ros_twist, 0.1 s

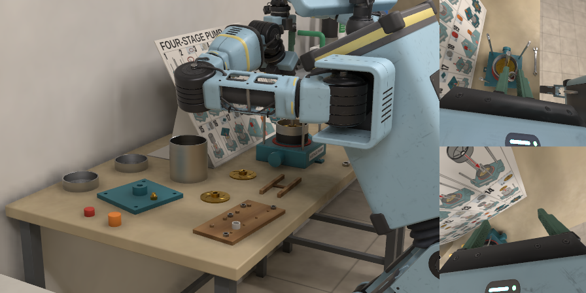R 554 -476 262, -1 0 -100, -35 -94 0, 101. L 358 -124 237, -7 -66 -74, -100 10 1, 17. Base. Camera -400 1586 638, 48 -83 -30, -87 -50 0

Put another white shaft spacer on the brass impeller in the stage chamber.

right_twist: {linear: {x: 0.000, y: 0.000, z: 0.000}, angular: {x: 0.00, y: 0.00, z: 0.00}}
right_gripper: {position: 0.101}
left_twist: {linear: {x: 0.021, y: -0.079, z: 0.044}, angular: {x: 0.04, y: -0.01, z: 0.25}}
left_gripper: {position: 0.000}
cmd_vel: {linear: {x: 0.000, y: 0.000}, angular: {z: 0.00}}
